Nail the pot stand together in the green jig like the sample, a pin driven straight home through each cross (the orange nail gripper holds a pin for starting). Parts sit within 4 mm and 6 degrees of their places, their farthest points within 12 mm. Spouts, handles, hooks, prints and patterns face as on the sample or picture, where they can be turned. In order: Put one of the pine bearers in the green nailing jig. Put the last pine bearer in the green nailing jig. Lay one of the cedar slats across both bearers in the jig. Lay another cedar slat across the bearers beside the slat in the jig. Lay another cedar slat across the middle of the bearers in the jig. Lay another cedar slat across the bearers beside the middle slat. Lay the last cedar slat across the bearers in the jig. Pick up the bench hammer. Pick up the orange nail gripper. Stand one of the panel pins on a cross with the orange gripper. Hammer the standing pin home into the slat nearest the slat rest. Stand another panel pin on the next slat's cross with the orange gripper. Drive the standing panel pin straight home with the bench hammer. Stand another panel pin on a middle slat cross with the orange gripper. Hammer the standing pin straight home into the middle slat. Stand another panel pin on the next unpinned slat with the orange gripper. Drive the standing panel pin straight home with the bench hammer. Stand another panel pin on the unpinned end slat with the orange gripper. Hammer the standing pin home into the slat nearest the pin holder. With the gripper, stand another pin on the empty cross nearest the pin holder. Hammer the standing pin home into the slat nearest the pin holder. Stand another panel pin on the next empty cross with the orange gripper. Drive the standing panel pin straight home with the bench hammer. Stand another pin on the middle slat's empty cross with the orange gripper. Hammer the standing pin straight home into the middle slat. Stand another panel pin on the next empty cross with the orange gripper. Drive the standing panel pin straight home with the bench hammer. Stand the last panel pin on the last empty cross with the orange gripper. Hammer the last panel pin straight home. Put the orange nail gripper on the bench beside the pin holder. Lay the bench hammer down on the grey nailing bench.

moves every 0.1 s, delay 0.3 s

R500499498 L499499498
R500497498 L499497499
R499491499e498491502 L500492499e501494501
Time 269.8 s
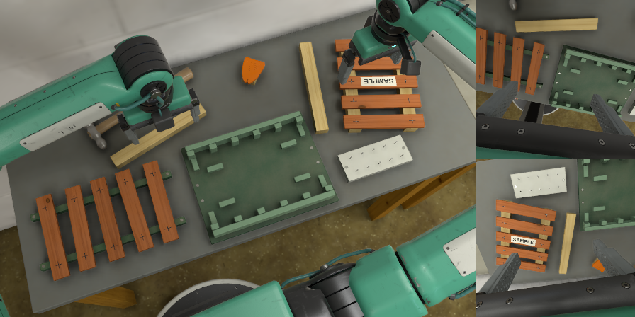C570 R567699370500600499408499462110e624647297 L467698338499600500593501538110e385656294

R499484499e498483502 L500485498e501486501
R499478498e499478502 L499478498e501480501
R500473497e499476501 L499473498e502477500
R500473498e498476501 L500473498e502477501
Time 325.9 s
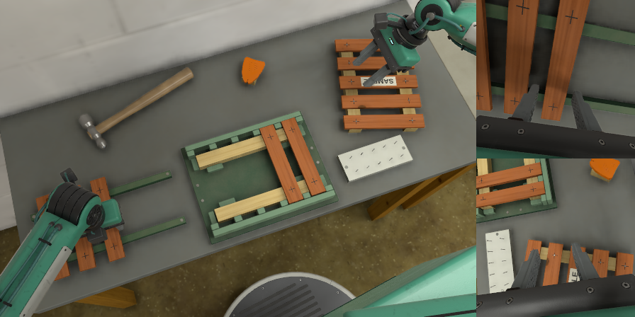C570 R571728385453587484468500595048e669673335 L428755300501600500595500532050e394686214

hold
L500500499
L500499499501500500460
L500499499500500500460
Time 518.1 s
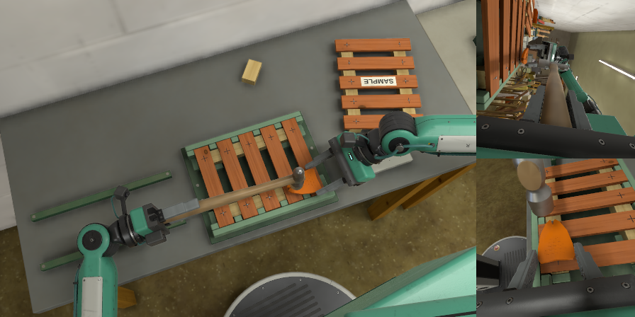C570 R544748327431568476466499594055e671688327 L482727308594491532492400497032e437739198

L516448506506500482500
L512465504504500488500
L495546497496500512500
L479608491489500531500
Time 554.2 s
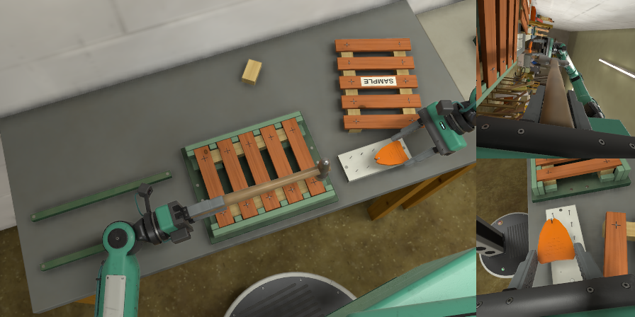C570 R590746343434571476466500594055e688653312 L495725309594490532491401496032e442742199

R459499486 Le504503501
R469499489 Le504502501
R481499492 Le505502501
R492499496 Le505502501
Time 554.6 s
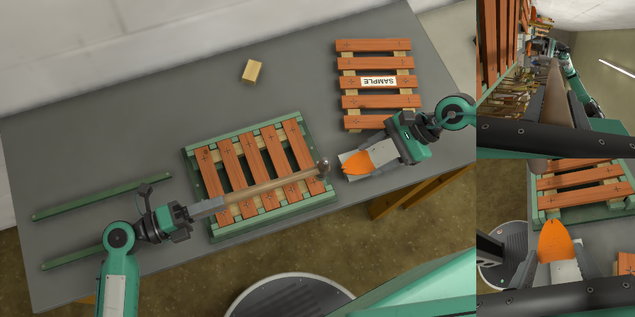C570 R572746337434571476466500594055e686663316 L495725310594490532491401496032e442742199

Le505503501
Le504503501
Le504502501
Le504502501
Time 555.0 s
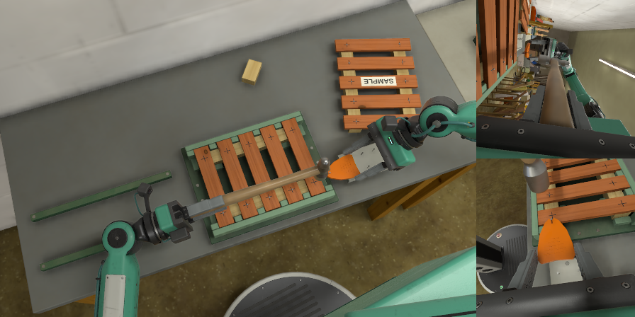C570 R566746335434571476466500594055e683670319 L495725309594490532491401496032e442742199

Le505502501
R500499498 Le505503501
Le505503501
hold
Le483490500
Le468482501
Le467479502
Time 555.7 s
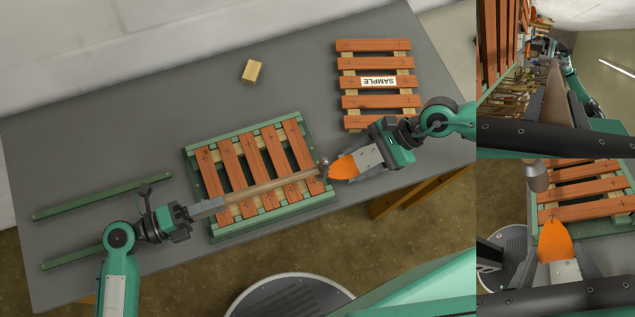C570 R566746335434571476466500594055e683670319 L495725309594490532491401496032e442742199

L499498499e472481504
L499497499501500498500
hold
hold
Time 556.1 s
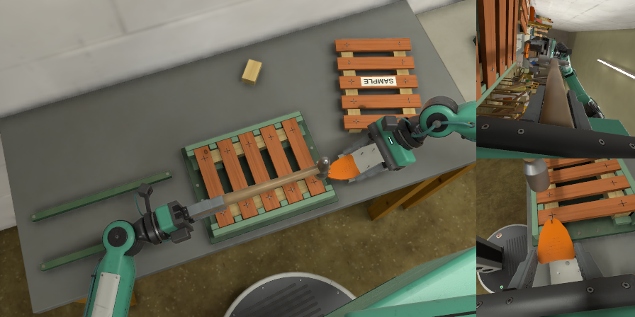C570 R566746335434571476466500594055e683670319 L495725310594489532490401496032e432736199

R499499498500500499500 L500498498
R491500496 L501501499501500498500
R484501494501500498500 L501504500
R481502493 L501503500
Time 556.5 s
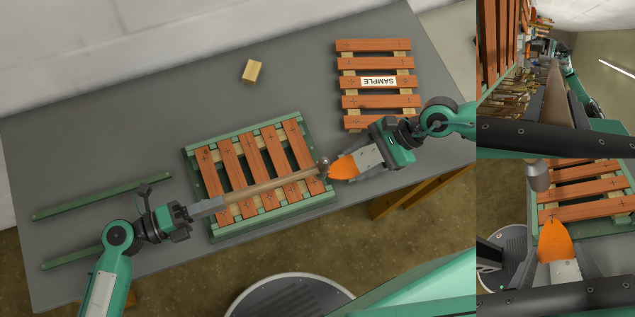C570 R566746335434571476466500594055e683669319 L495725310594490532491400496032e427732200

R483502493501500498500 L500500499501500497500
R489504494
R495505497
L501497498
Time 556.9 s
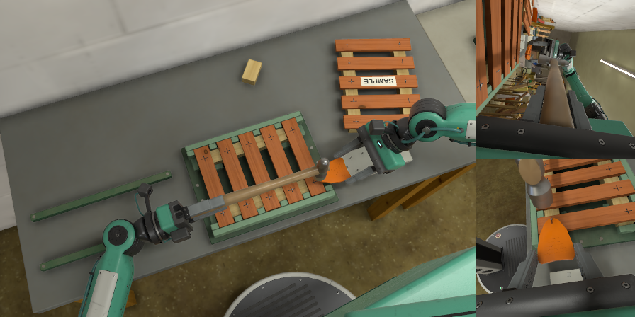C570 R559747333436573476466501594055e680674322 L495727310594491532492400496032e427733200

hold
hold
hold
L507477502503500491500
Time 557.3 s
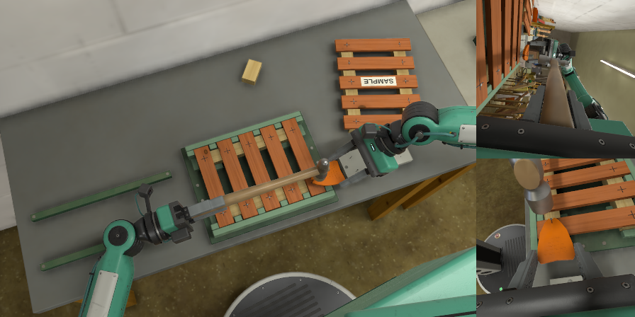C570 R557748332436573476466501594055e678678323 L495727310594491532492400497032e427733200

L514456504505500485500
L517447505506500482500e515512513
L513466503504500488500e509507510
L494545497496500512500e487491497
L478606491490501531500e474480490
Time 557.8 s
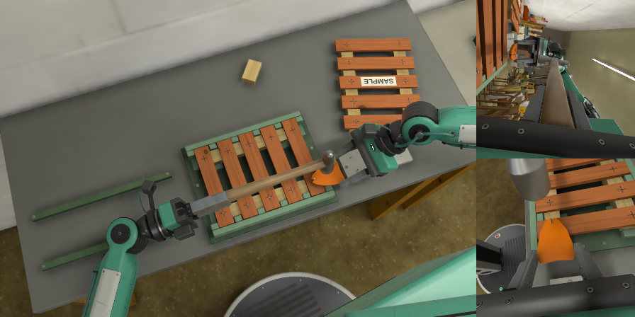C570 R557748332436573476466501594055e678678323 L498719311593482532483402494032e430735201

L492527496497501507500e494495497
R499499498500500499500 L514417504510500473500e525519509
L508472500503500493500e505504502
L485573492493500521500e484487492
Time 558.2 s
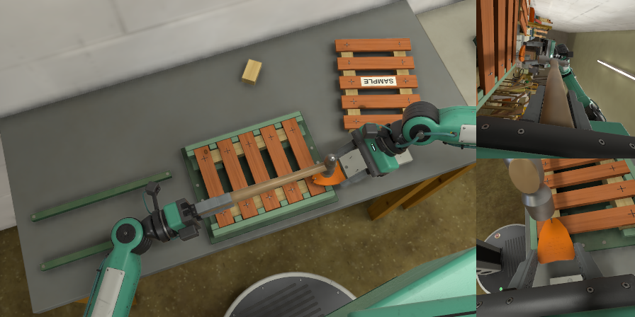C570 R558749332436573476466501594055e678678323 L497734311594498533498400499032e425731201

L485545494495500513500e487490493
L500449500506500484500e511509503
R499499499500501499500 L504454499504500487500e508506501
L493500495501501498500e501500496
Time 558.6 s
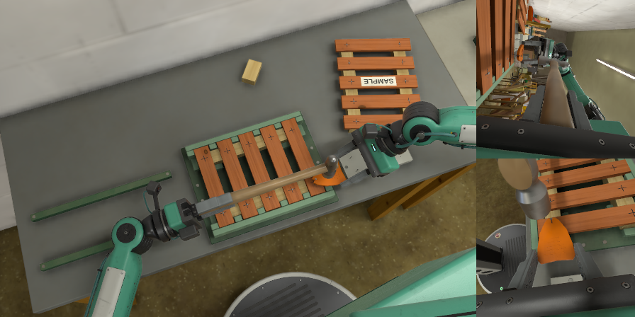C570 R558749332436573476466501594055e678678323 L498733311594497533497400499032e426731201

L489521495498500504500e496497496
R498499499 Le501501498
Le506505500
Le506505501
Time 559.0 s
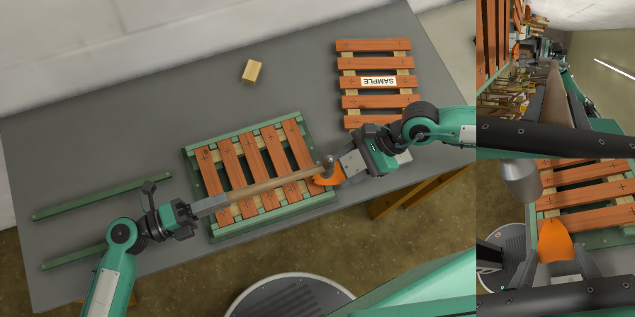C570 R558749332437574476467502594055e678678323 L496724310594489532489401496032e426732201

L501498499e505504501
Le504503501
Le504504501
Le505504501
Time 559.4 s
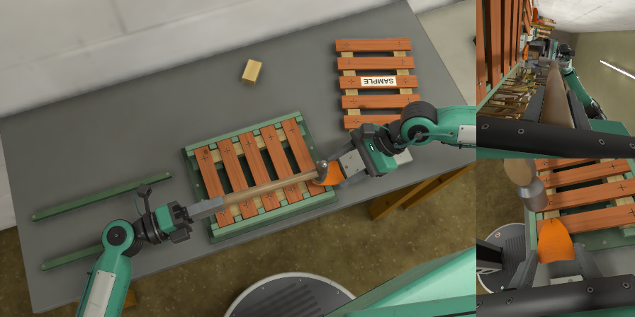C570 R557749332437574477467502594055e678678323 L495727310594491533492400497032e425731200

L505486502503500494500e508507504
L513467507504500488500e515513511
L517453510506500483500e521517515
L517449507506501482500e523517516
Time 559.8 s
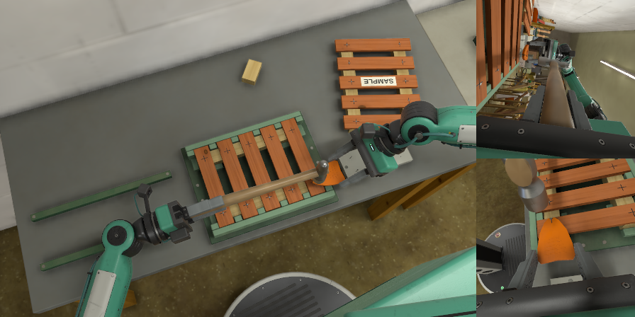C570 R557748332437574477467502594055e678678323 L495727310594491533491400497032e425731200

L505501501500501499500e505504504
L483593493491500528500e478483491
L481580492492500523500e480485490
R498499498501500499500 L505457500505500484500e515511504
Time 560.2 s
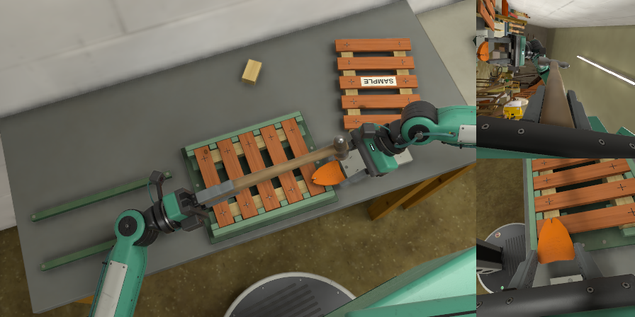C570 R558749332437574477467502594055e678678323 L501709313591471531473404491032e431736205

L515433503507500479500e519515507
L493536495497501510500e493494496
L481576492492500521500e482487491
R497499499501499499500 L493489497502500496500e502502498
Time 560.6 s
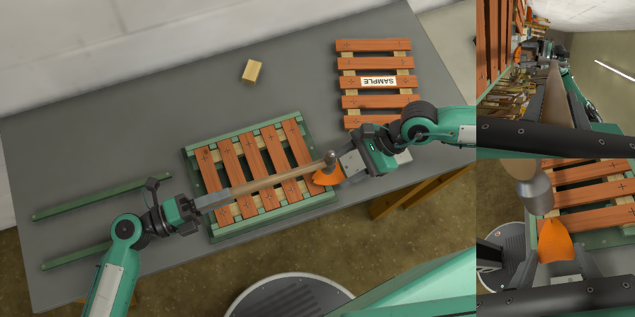C570 R558748332438575477467501594055e678678323 L500716313593480532481402493032e427733204

L505443500507500482500e514511502
R499500499501500500500 L498477497503500492500e505503498
L490517495498500503500e497497494
L491515497e497498497
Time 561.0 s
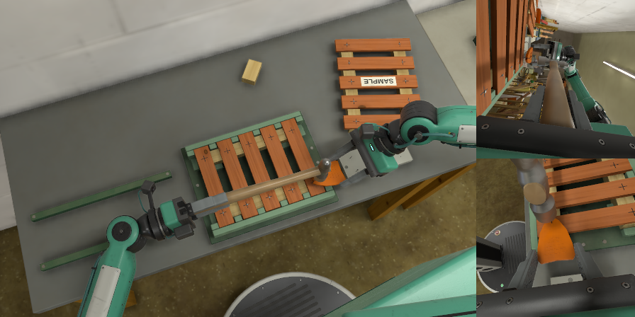C570 R558748332439576477466501594055e678678324 L497724312594489532490401496032e426732203

R498499498 L497501498e504503499
Le506505500
Le505504500
Le504504500
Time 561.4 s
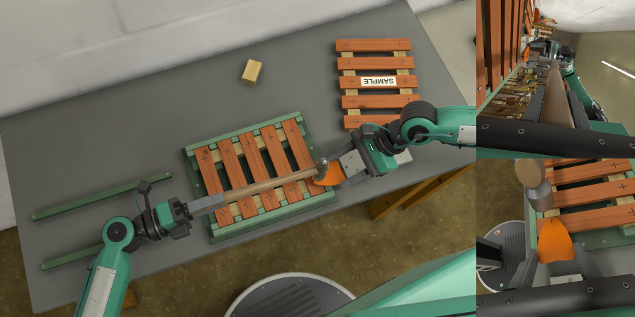C570 R558749332439576477466501594055e677678324 L494727311594492532492400497032e425731202

Le504503500
Le504503500
Le505504500
L501495499502500496500e506505501
L508479501503500491500e512510504
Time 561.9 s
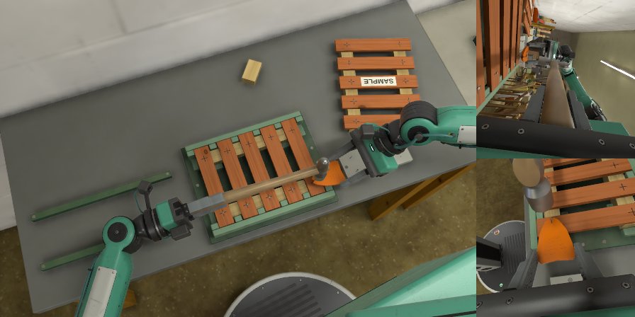C570 R558749332439576477466501594055e677678324 L495726311594491532492400497032e425731202

L515462503505500485500e519515507
L518452504506500482500e522518510
L513467503505500487500e517513509
L494545497496500512500e491493497
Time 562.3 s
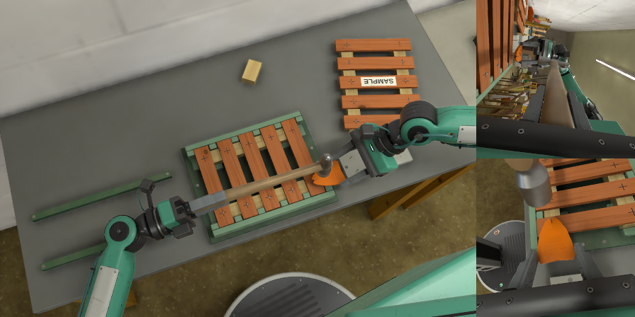C570 R558749332439576477466501594055e677678324 L497721312594485532486401495032e426732202

L477607491489500532500e474479490
L491527495497500508500e493495496
L513418504510500473500e525519509
R499500498 L506476500503500494500e504504504
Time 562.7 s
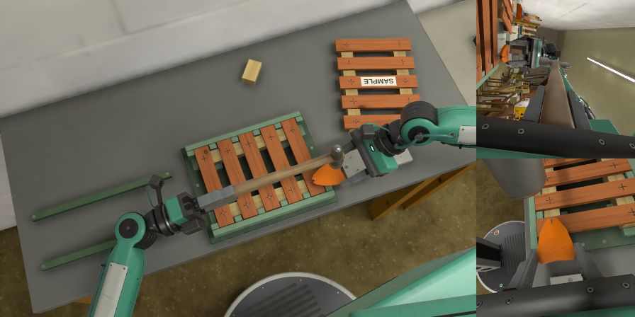C570 R558749332439576477466501594055e677678324 L499727313594489533489401497032e429735204

R499501498 L485577492493501521500e485488494
R498501499 L492527496497500506500e495496497
R498500499 L511418504509500473500e524518508
L506476500502500494500e504504503
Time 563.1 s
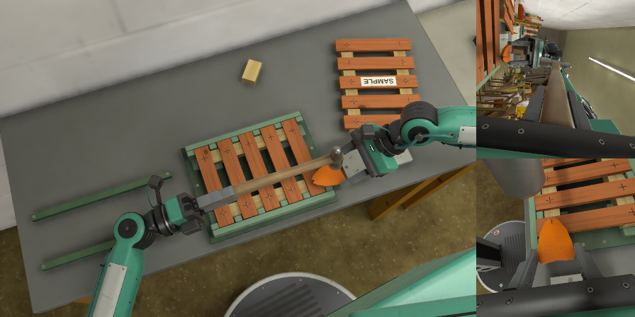C570 R558749332438575477466500594055e677678324 L499727312594489533490401496032e429734204

R499501498501501501500 L485578492492501521500e485488493
L492526496497500507500e494496497
L511418504510500474500e523517508
R498500499 L506476500503500493500e505504502
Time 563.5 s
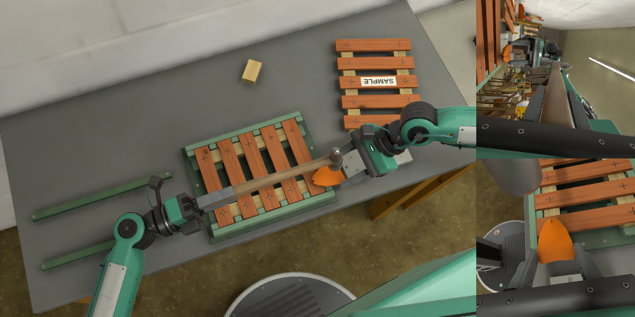C570 R558749332438575477466501594055e677678324 L499727312594489532489401497032e429734204

L485577492493500520500e487489493
R498501499 L492527496497500506500e495497496
L511418504510500473500e524519508
L506477500502500494500e504503502
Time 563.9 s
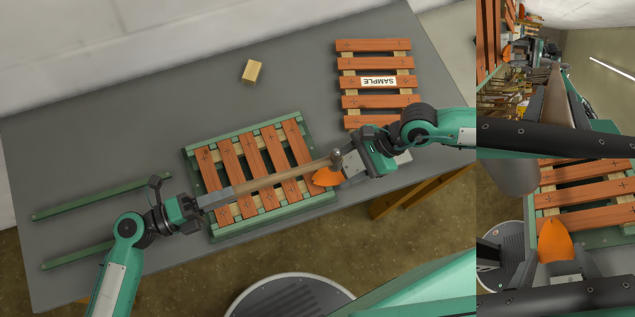C570 R558750332438576478466500594055e677678324 L499728312594490532490401497032e429734204

R498500498 L485577492492500521500e486488493
L492526496497500506500e495496496
R498500498 L511417504510500473500e524519508
L505473500503500493500e505504503
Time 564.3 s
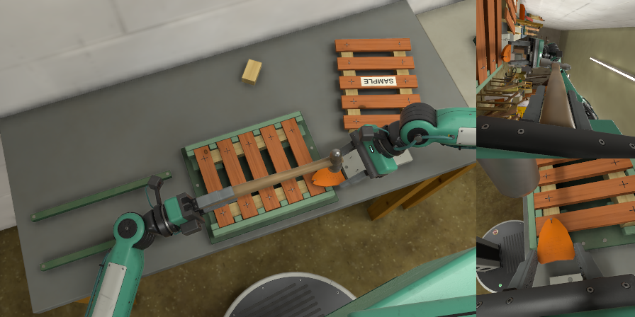C570 R558750332438576478466500594055e677679324 L499728312594490533490401497032e428734204

L484576492493501521500e486488493
R497500499 L486545494495500512500e489492494
R497500499 L502448500506500482500e512510502
L504453499504500486500e508506500
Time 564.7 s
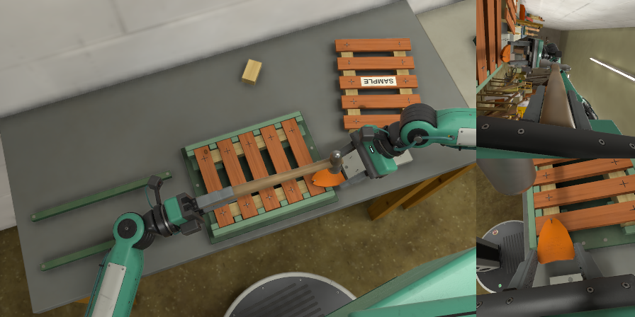C570 R558750332438575478466500594055e677679324 L499728312594490533490401497032e428734204

R498500498 L493502495501501498500e502500496
L489522495499500504500e497497496
Le502502498
Le506505500
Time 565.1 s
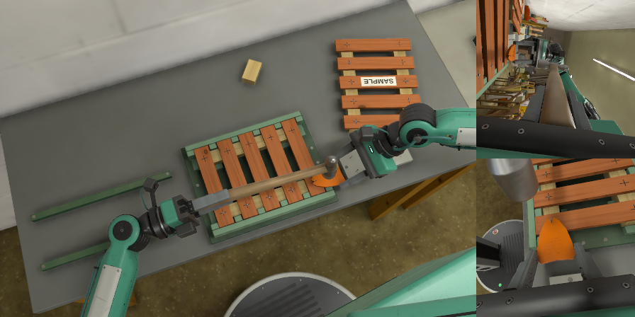C570 R558751332439576478466500594055e677679324 L497724312594487532488401496032e427733203

L501497499500500497500e505505500
Le504504500
L499498499501500497500e505504500
Le505504500
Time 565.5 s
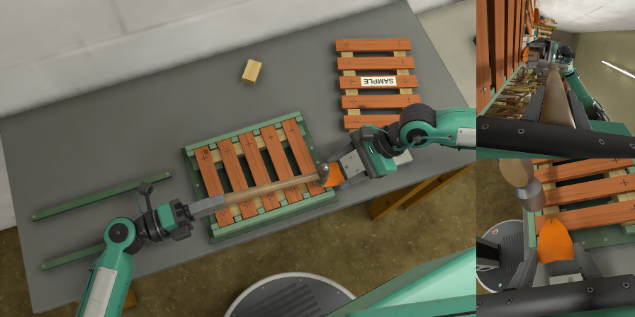C570 R558751332439576478466500594055e677679324 L495728311594492532493400497032e425731201

Le505504500
R498500498500502500500 Le504503500
R498500495500508500500 Le504503500
R499499493501515500500 Le504504500
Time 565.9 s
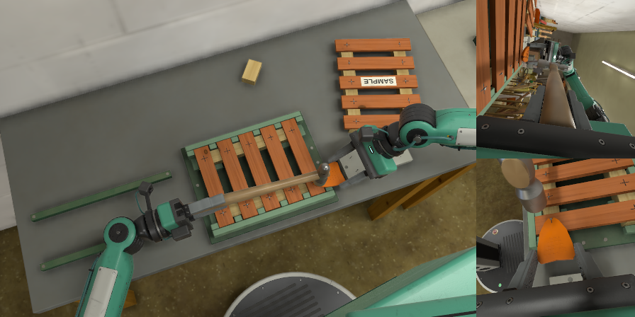C570 R558751332439576478466500594055e677679324 L495729311594493532493400498032e425731201

R499499491501518500500 Le504504500
R500499490500519501500 L499497498e504504500
R501499490500519501500 Le505503500
R502498490500518500500 Le505503500
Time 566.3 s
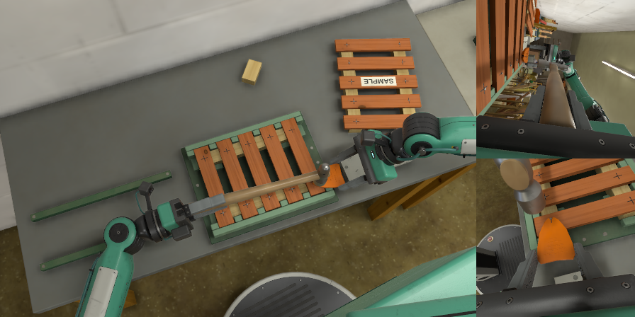C570 R558751331437576488481500598055e679677322 L495729311594493532493400498032e425731201

R502498491500515500500 Le504504501
R503498494500511501500 Le504504501
R504499496 Le504504501
R505499498 Le505503500
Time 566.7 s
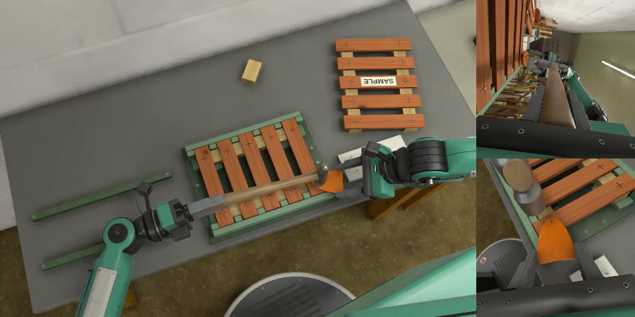C570 R558751327435576505507500600055e681677319 L495728311594493532493400498032e425731201

Le505504500
Le504503500
Le504504501
Le504503501
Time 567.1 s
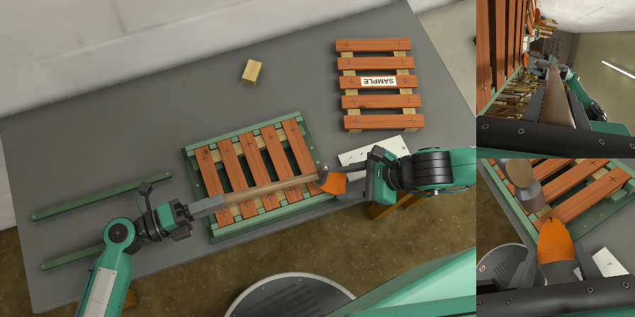C570 R560751326435576509514500599055e682677317 L495728311594493532493400498032e425731201

Le505504500
Le505504500
R501498498 Le504504500
R507493498 Le504503501
R511488499500499500500 Le504503501
R507489507500493500500 Le504503500
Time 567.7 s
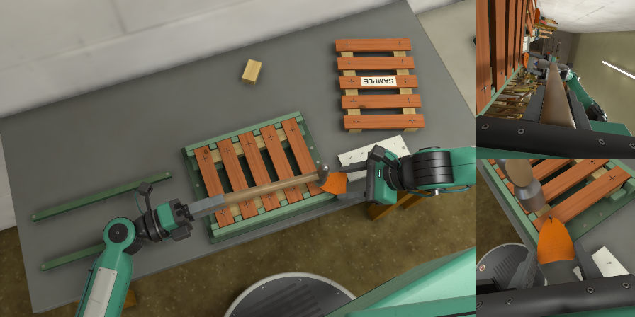C570 R560751326435576509514500599055e683676317 L495728311594493532493400498032e425731201

R499494517500487500500 Le505504500
R494497525500484500500 Le505504500
R493498526500482501500 Le504504500
R493498525500482501500 Le504504500
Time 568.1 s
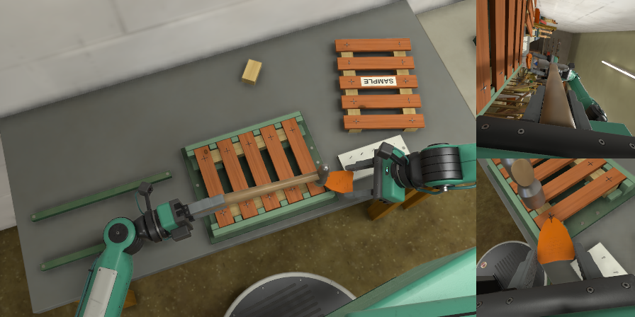C570 R563748327435576506510500599055e684670316 L495728311594493532493400498032e425731201

R493497523500482501500 L501498499e505504501
R494497520500485501500 L500500503501500496500e506505504
R496498515500488500500 L499502506e508507508
R498499508 L499501505500500496500e507506506
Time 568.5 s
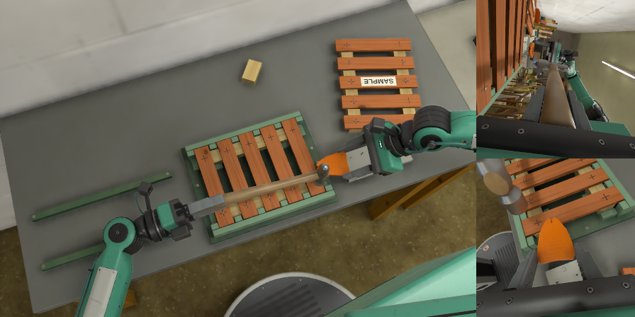C570 R561747338435575490485500599055e681673321 L495728311594493533493400498032e425731201

R499499501500498500500 Le505504503
L500497498501500497500e505504501
Le504504501
R500499499 Le504503501
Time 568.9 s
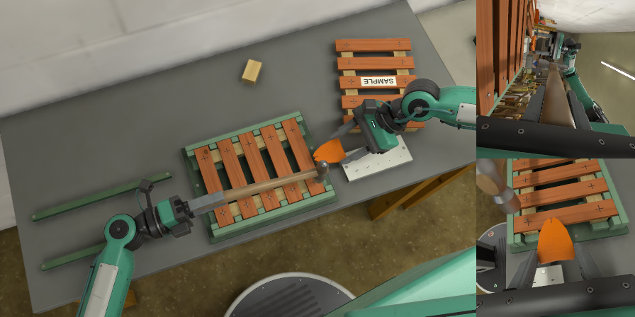C570 R559747345437575478468501595055e676678325 L495730313594492532492400498032e426732203

Le504503501
Le505503501
Le505504501
L504487501502500494500e508507503
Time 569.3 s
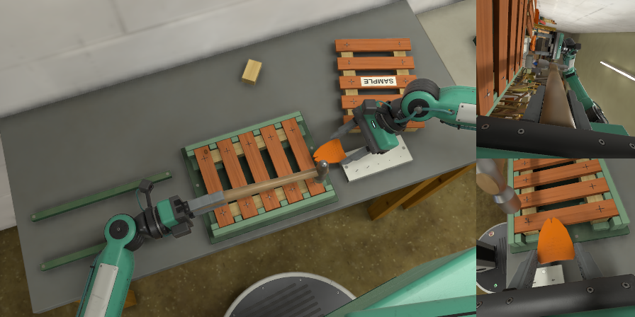C570 R559747345437575478468501595055e676678325 L495730313594492532492400498032e426732203

L511468504504500488500e514512508
L516452506506500483500e520515511
L517449505506500482500e522516512
L505501501501500498500e505503503
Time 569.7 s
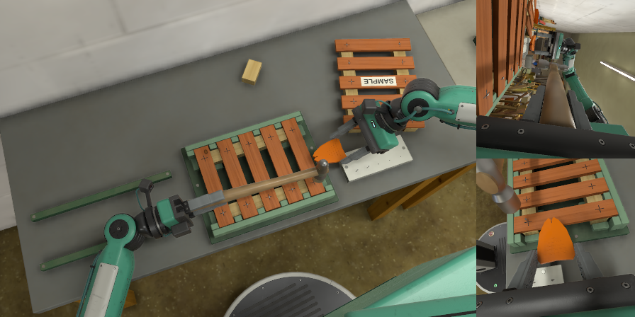C570 R559747345437575478468501595055e676678325 L496727314594488533488401497032e428734205

L484593493491501527500e479484493
L481580492492501523500e480486493
L504458501505500485500e514511503
L515434503507500480500e518514505
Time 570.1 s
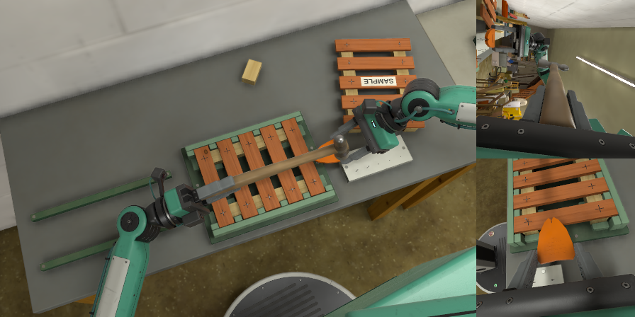C570 R559747345437575478468501595055e676678325 L501716316591475532476403493032e431736207

L494539495497500511500e493494497
L486568493493500518500e486489493
L504456501505500485500e513509504
L512434503507500480500e517513506
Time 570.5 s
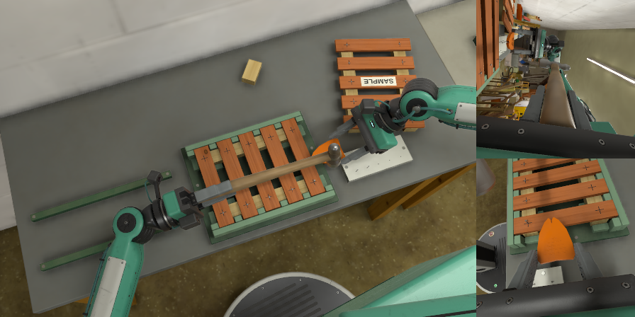C570 R559746345437575478468501595055e676678325 L500719316593479531480402494032e430735207

L493539495497500511500e494496498
L487568494493500519500e485489494
L504456501504500485500e512509505
L512434503507500480500e517513506
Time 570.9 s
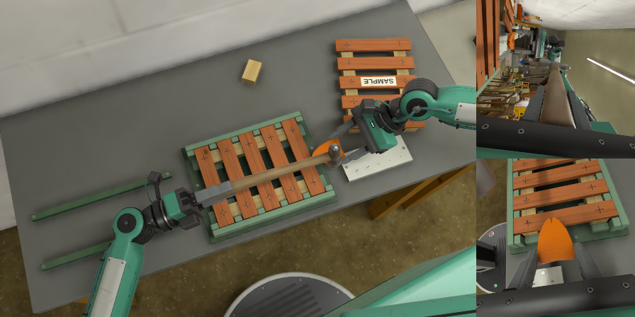C570 R558747345437575478468501595055e676678325 L499719316592479532480402494032e430735207

L493538495497501510500e495496498
L487568493493500519500e486489494
L504458501505500486500e511509504
L512434503507500479500e517513505
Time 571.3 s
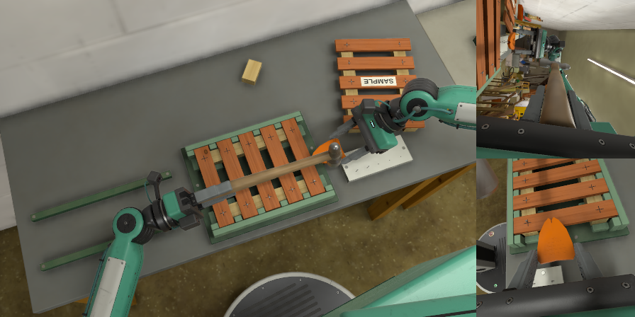C570 R559747345437575478468501595055e676678325 L499719316593479532480402494032e430735207

L492540495497500509500e496496497
L487569493493500518500e488491493
L505456501505500486500e512510504
L512432503507500479500e517513506
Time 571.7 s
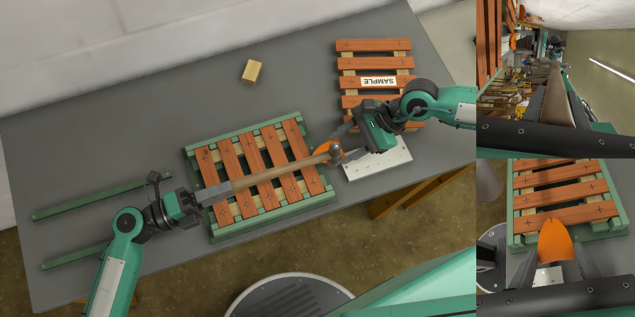C570 R559747345437575478468501595055e676678325 L499719316593480531481402494032e429735207

L492536495497500508500e496496497
L483578492492500521500e486489492
L494493497501500497500e501501499
L505443501507500481500e513510502
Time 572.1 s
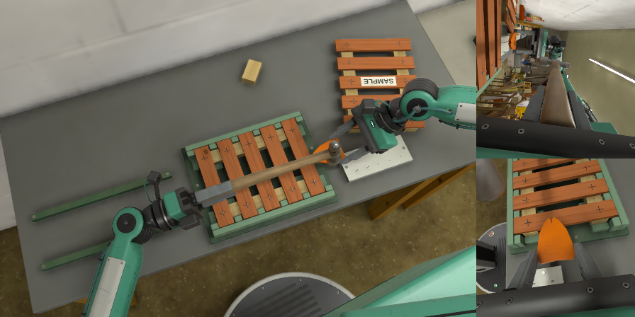C570 R559746345437575478468501595055e676678325 L499719316593480532481402494032e429735207

L497477497504500491500e506504499
L491517495499500503500e498498495
L492515496e497498498
L497502498501500498500e504503500
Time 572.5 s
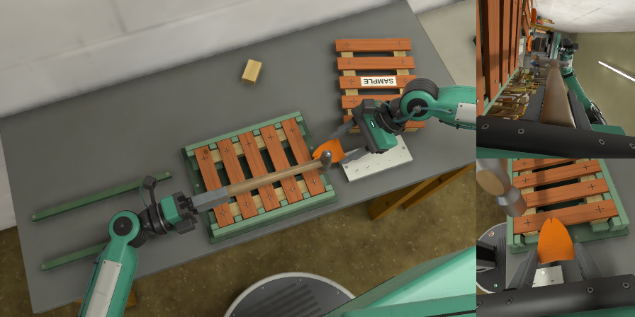C570 R558747345437575478468501595055e676678325 L497725315594486532487401496032e427733205

Le506505500
Le505504501
Le505504501
Le505504501
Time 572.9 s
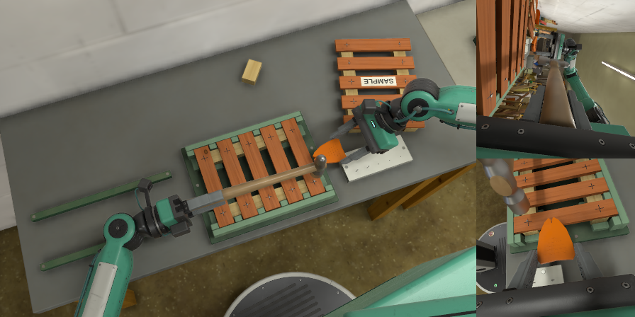C570 R559747345437575478468501595055e676678325 L494731314594492532492400498032e425731204

Le505504501
L501495498501500496500e505505500
L509480496503500491500e511509498
L516463494506500485500e519514498
L518453496507500482500e523516502
